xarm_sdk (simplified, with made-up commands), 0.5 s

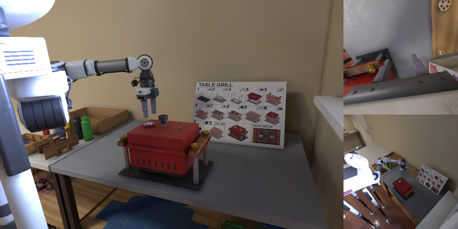R 682 66 167, 0 0 -100, 97 23 0, 56. Base. Camera 34 -621 423, 73 63 -28, 64 -77 -6
arm.set_servo_cartesian([682.1, 65.8, 166.9, -179.7, 0.0, 103.1])
arm.set_gripper_position(432)
base.move(0.0, 0.0, 0.0)

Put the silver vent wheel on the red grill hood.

arm.set_servo_cartesian([770.5, 151.5, 110.6, -180.1, -0.2, 103.1])
